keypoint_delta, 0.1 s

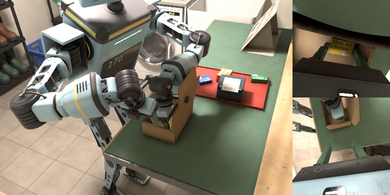R -37 626 737, 18 91 38, 90 0 -44, 65. L 73 809 887, 23 97 -10, -43 1 -90, 75. Base. Camera 1662, -3 59 81, 100 5 0

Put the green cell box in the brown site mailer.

R500500500 L497457504498500493504500506 B500500500
